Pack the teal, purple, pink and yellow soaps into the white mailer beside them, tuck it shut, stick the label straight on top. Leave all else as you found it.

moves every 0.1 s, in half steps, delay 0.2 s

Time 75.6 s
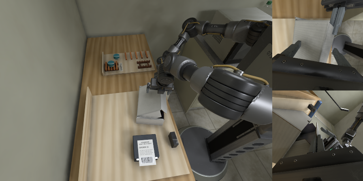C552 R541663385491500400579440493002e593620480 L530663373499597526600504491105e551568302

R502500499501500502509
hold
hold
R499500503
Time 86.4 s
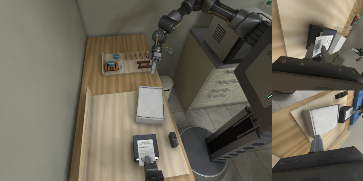C552 R524655405483578440502439421000e587575477 L511675285495570571495428570025e572601218

hold
L501500506502500499475
hold
hold
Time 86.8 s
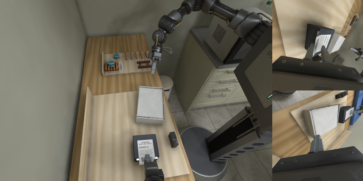C552 R524655405483578440502439421000e587575477 L511673286495570571495429570025e572600218

hold
L500500500
hold
hold
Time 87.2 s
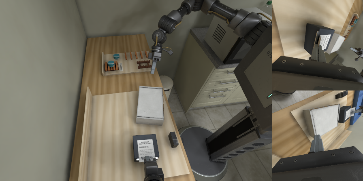C552 R524656405483578440502439421000e587575478 L511673287495570572495428569000e572600218

hold
L500492500
L501484497
L500472496
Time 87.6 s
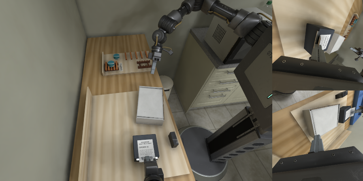C552 R524656405483578440502439421000e587575477 L511673287495569572495428569000e572600218

L501462493
L501446493
L502434490
L501422488e509454486
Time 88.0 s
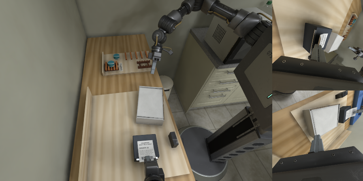C552 R524656405483578440502439421000e587575477 L511669287495569572495428569000e572598217

L501414493497498499500
L501420520489482497500
L505436552478466493500
L507458582474454493500
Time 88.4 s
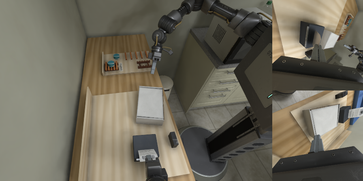C552 R524655405483578440502439421000e587575477 L510654285495570572494428569000e575590215

L509480599475452495500
L511498607480452497500
L509504608484452499500e442476571
L511508607487450500500
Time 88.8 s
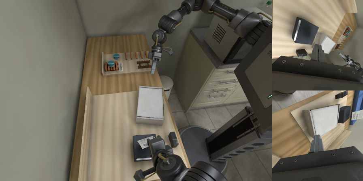C552 R524655405483578440502439421000e587575477 L511646295483579559476438575000e572584218

L512508604490450503500
L514508605494450505500
L515506607497450506500
L518506608500448509500e444470660
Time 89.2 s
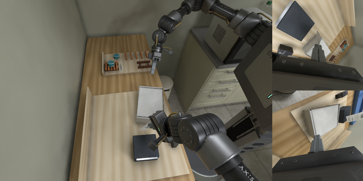C552 R524656405483578440502439421000e587575477 L514647318465585540449447568000e560580234

L518506608504448512500e457464676
L517506606507448514500e476450691
L514506608510448515500e498438704
L511508607514450518500e524436713
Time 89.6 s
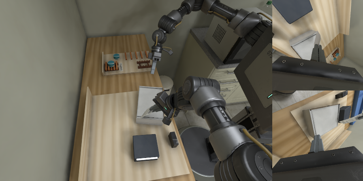C552 R524656405483578440502439421000e587575477 L517648339449583525432444548000e549575263

L509512604515454519500e543452708
L507512582514462518500e542484667
L503512557512472514500e531508610
L503510528508484507500
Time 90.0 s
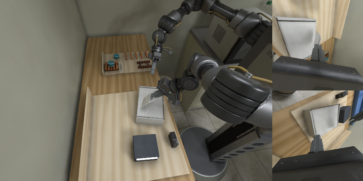C552 R524656405483578440502439421000e587575477 L519650359434575512428434520000e552564303

hold
hold
hold
hold
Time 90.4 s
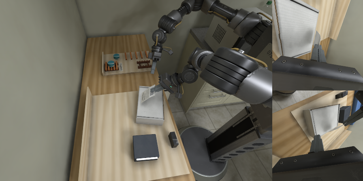C552 R524656405483578440502439421000e587575477 L520652367429570506431428507000e557565318

L500514500500498500500
L499528498
L498534496
L501528497
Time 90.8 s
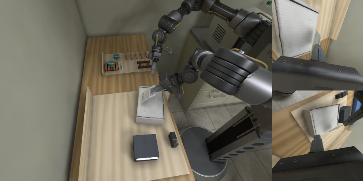C552 R524656405483578440502439421000e587575477 L520652367429570506431428506000e556566318

L511526499
L524528499500500496500
L529532499501500493500
L526532498500500491500
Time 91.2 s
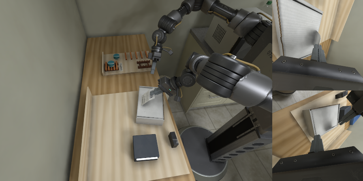C552 R524656405483578440502439421000e587575477 L520658366429570506431428506000e556570319

L521538498499500489500
L519538497499500489500
L512534498500500491500
L509530500499500494500e498514501
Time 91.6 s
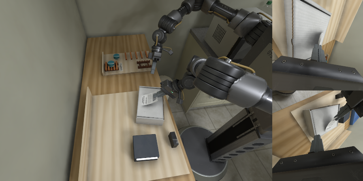C552 R524656405483578440502439421000e587575477 L525665366433574506427432506000e555575320

L506526499
L504520500
hold
hold
